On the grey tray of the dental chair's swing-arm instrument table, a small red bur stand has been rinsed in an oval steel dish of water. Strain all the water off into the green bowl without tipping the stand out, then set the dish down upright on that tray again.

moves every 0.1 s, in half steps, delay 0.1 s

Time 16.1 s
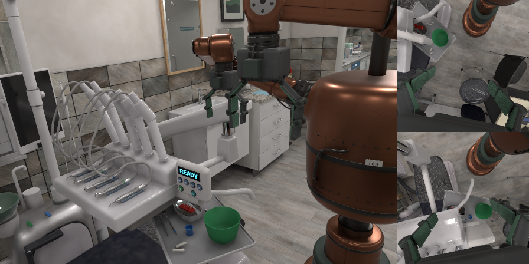C520 R520582501500600500575500434138e528541584 L532558399500600500575500434138e620509400

hold
R503496499 L502496501
R502490501e498496499 L502490501e498504489
R502480501e496488499 L502480501e497502483
R500470500e497476501 L501470498e496496481
R501460498e498464499 L503460499e496486485
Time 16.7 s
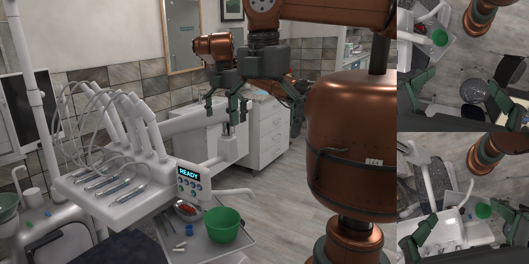C520 R520580501500600500575500434138e527541584 L532556399500600500575500434138e619509398

R503450499e498456499 L503452499e495480489
R502442501e498452496 L502442501e492474494
R502438501e498448496 L500436500e491470499
R500438500e499446497 L500438500e492466502
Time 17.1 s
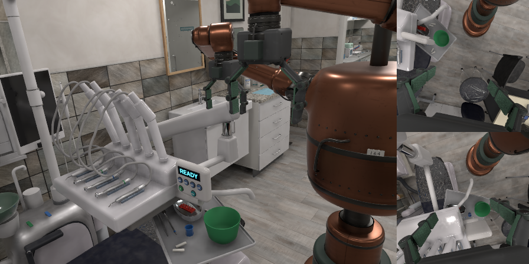C520 R520572501500600500575500434138e527533583 L532548399500600500575500434138e618506396

R501444498e500446500 L501446498e496464499
R501448498e500448500 L501450498e496462499
R501446498e500446500 L501446498e496460499
R500444500e500446500 L500444500e496458499
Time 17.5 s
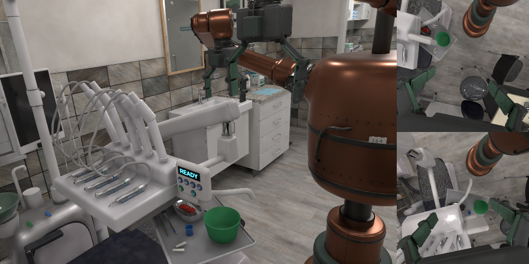C520 R520561501500600500575500434138e527524583 L532538399500600500575500434138e617500397

R502444501e500444500 L502444501e496458499
R502444501e500446500 L502446501e496458499
R501448498e500446500 L501448498e497458498
R501448498e500446500 L501448498e497458498
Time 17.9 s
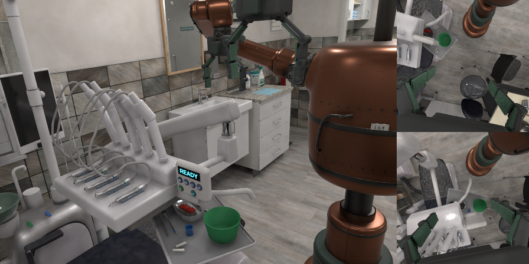C520 R520551501500600500575500434138e527514583 L532528399500600500575500434138e616492397

R501446498e500446500 L501446498e497456498
R500444500e500446500 L500444500e496456499
R502444501e500446500 L502446501e496456499
R502446501e500448500 L502446501e496458499
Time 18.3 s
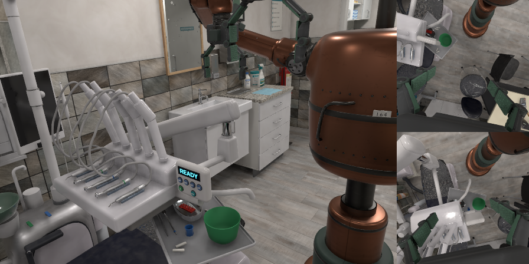C520 R520542501500600500575500434138e527504583 L532518399500600500575500434138e616485396

R501446498e498450499 L503448499e496458499
R501446498e498452499 L501448498e494460501
R501448498e498452499 L501450498e496460499
R502452501e498452499 L500450500e496460499
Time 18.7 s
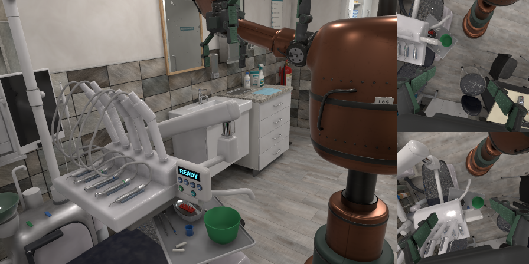C520 R520532501500600500575500434138e527495583 L532509399500600500575500434138e615477396

R502450501e498452499 L500450500e497460498
R502448501e498452499 L502448501e496460499
R501448498e497452498 L503448499e496462499
R501450498e497454498 L503450499e496462499
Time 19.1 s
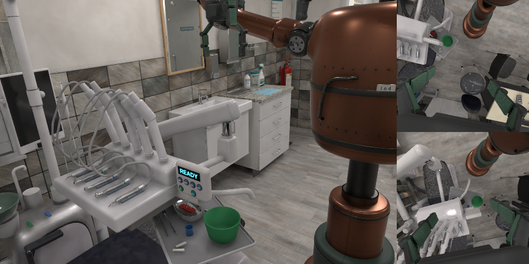C520 R520523501500600500575500434138e526487583 L532500399500600500575500434138e614470396

R501452498e497456498 L501452498e496462499
R502456501e496460499 L500458500e498462496
R502464501e494464501 L500466500e500464493
R502476501e496478499 L502476501e502474494
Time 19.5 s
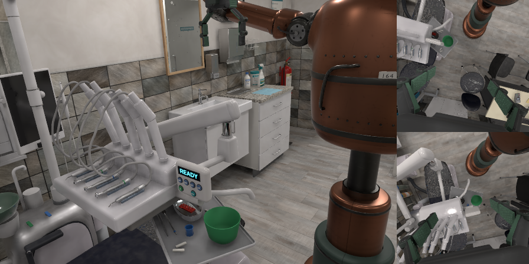C520 R520515501500600500575500434138e526479582 L532491399500600500575500434138e613463396

R501486498e496490499 L501486498e502486497
hold
R501496498
hold
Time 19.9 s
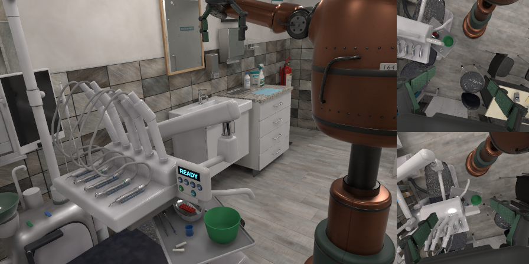C520 R520512501500600500575500434138e525476582 L532488399500600500575500434138e613460395

hold
R502506494498504496460
R501518484497510491460
R501538467494520479460
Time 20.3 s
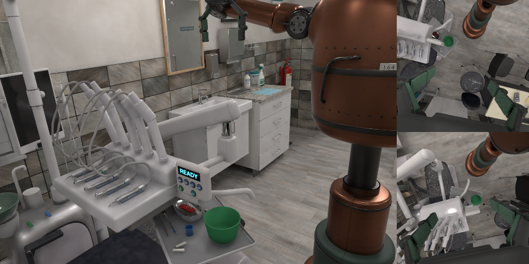C520 R520512501501600500575499434137e525476582 L532488399500600500575500434138e613460395

R499556451492530473460
R498580434485544461460
R497596421479556455460
R496606416476568450460
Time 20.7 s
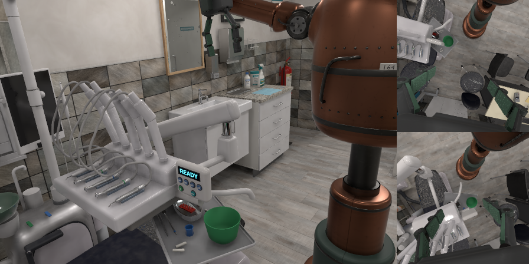C520 R520521493516599494562485423105e525473581 L532488399500600500575500434138e613460395

R493608416473574451460
R491606420471578454460
R491604427471580457460
R491602434472584460460e502574537
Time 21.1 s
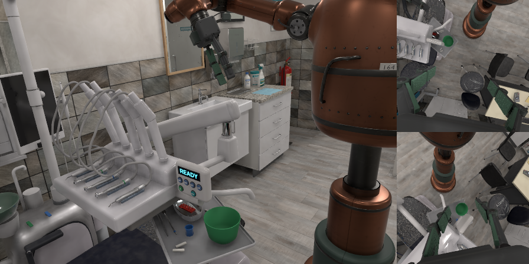C520 R519540479536588469517461409068e525471580 L532488399500600500575500434138e613460395

R489600440475586462462e505580539
R488598449480588465500
R487598455486588467500
R488600463491590467500 L503498499
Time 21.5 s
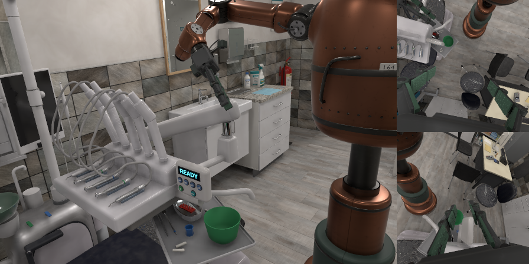C520 R517558468532573439462452421032e526483586 L532488399500600500575500434138e613460395

R487600472494588465500
R489600483497586464500
R490598493500584464500
R492596504502578465500
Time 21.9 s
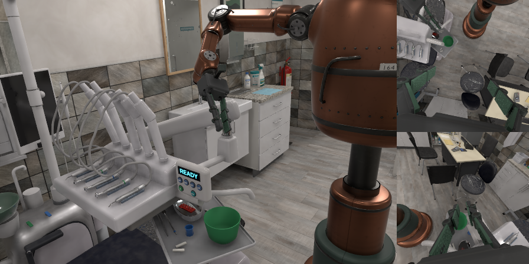C520 R514576463510566425419463456021e526494589 L532488399500600500575500434138e613460395

R491590511504574464500
R491586518508572467500e472512467
R487582527514572471500e475518469
R486584539522570478500e477530470
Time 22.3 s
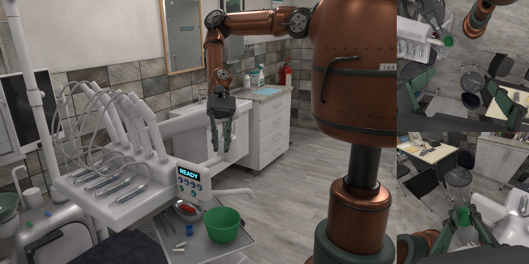C520 R512593464490567426401483498021e522498584 L532488399500600500575500434138e613460395

R486582543527568484500e478546468
R484576542533564491500
R484578542537558496500
R479584542543554500500
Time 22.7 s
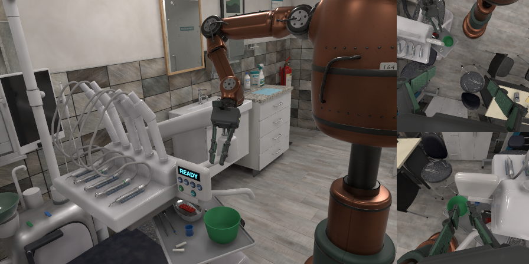C520 R509607471471578444408492537021e518505579 L532488399500600500575500434138e613460395

R475592541547548502500
R473596530541540503500
R472596520533528505500
R472590506521518504500
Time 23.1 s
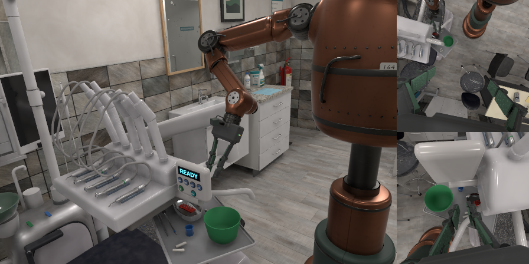C520 R504623478459588476422480560021e514520568 L532488399500600500575500434138e613460395

R473580497
R480562494506504502500
R486544496
R492524497
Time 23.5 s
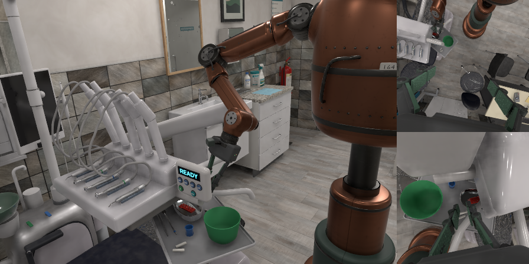C520 R499638478456589488428472563021e514533560 L532488399500600500575500434138e613460395

hold
hold
hold
R498508499
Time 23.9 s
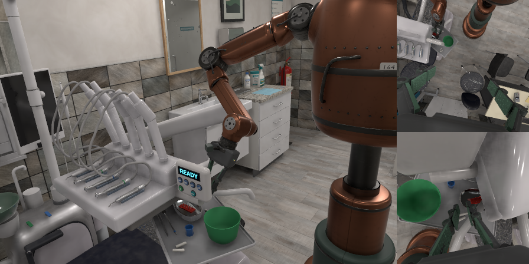C520 R498641478456589489428472563021e514535559 L532488399500600500575500434138e613460395

R494518498
R488536497
R483550496498498499500
R480558494
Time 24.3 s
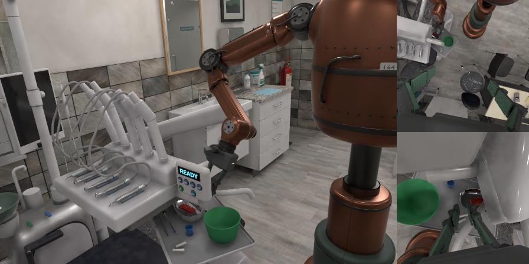C520 R497645478456589489428472563021e514536558 L532488399500600500575500434138e613460395

R479558496
R482552495
R483546496
R486540496
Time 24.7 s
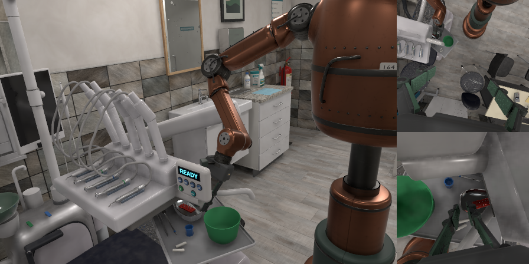C520 R493656477456589488427473563021e516542555 L532488399500600500575500434138e613460395

R488534497
R492528497
R494520498
hold
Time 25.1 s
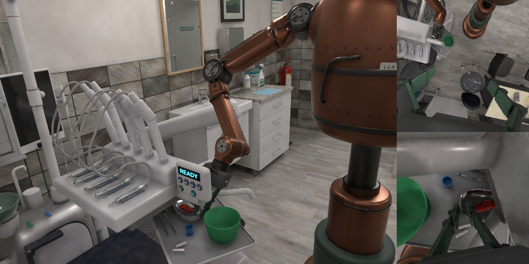C520 R491662476456589488427473563021e517546553 L532488399500600500575500434138e613460395

R500504500
hold
R501500498500500500490
hold
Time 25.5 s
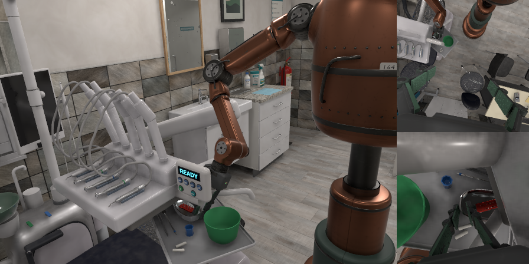C520 R491663476456589488427473563021e518547552 L532488399500600500575500434138e613460395

hold
hold
R502498501500500500488
hold
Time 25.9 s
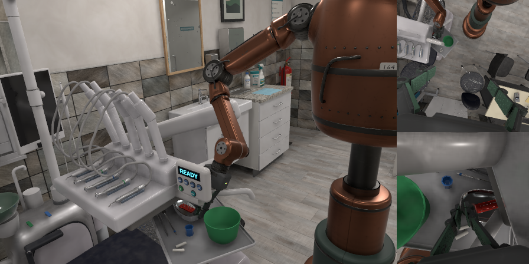C520 R491663476456589488427473563010e518547552 L532488399500600500575500434138e613460395

hold
hold
hold
hold
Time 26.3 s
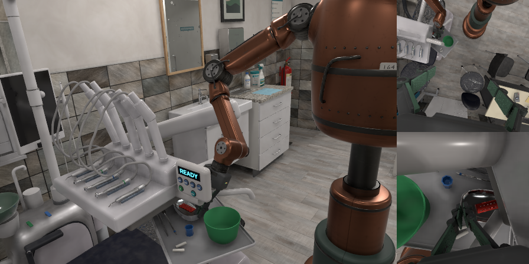C520 R491663476457589488427473563005e518547552 L532488399500600500575500434138e613460395

hold
R500496500
R500492500
R500486500
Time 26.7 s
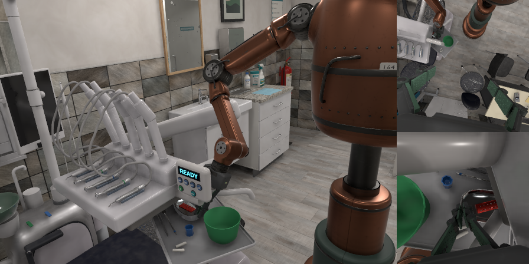C520 R491663476457589488427473563004e518547553 L532488399500600500575500434138e613460395

R500482500
R500482500
R500482500
hold
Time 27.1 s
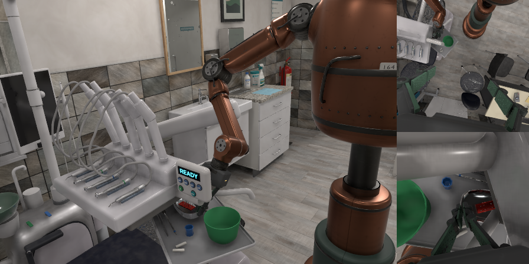C520 R491660476457589488427474563004e517545553 L532488399500600500575500434138e613460395

hold
R501498498501500503500
hold
R503498499
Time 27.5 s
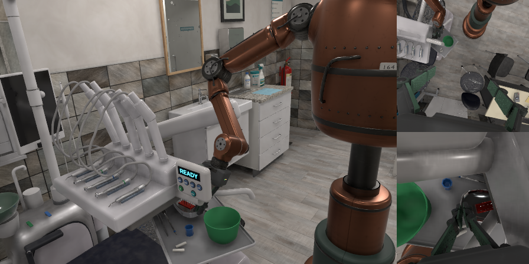C520 R491659476456589488427473563004e517545554 L532488399500600500575500434138e613460395

R502498501502500501500
hold
R506498499503498499500
R514498497503496499500
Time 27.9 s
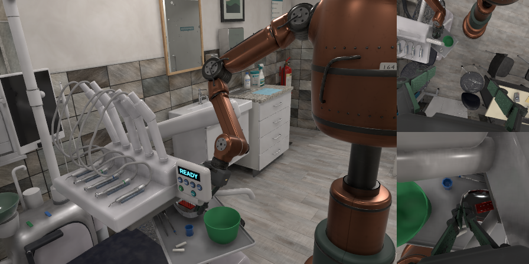C520 R491659476456589488427473563004e517545553 L532488399500600500575500434138e613460395

R527496496503492499500
R541494496502490501500
R559494498502486501500
R573494498500482500500
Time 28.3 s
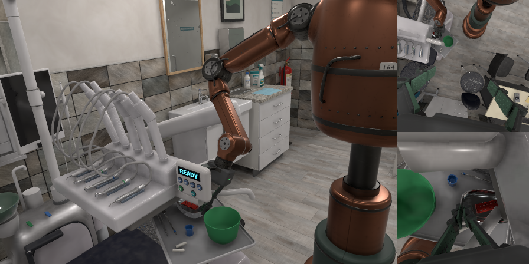C520 R496659476458590486424473559004e517545554 L532488399500600500575500434138e613460395

R586496497500476500500
R594498500500474500500
R598500501502472501500
R598500501500470500500
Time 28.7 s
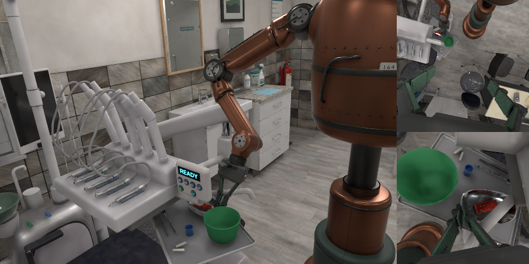C520 R511659475460589480416473548004e519546556 L532488399500600500575500434138e613460395

R600500497500470500500
R599498492500472500500
R599498482502476501500
R597498473502480501500
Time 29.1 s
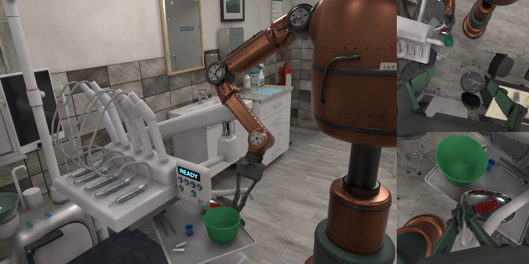C520 R528659474464589473409473532004e521549558 L532488399500600500575500434138e613460395

R594498464500482500500
R589496461500484500500
R580490462500486500500
R574480465500490500500
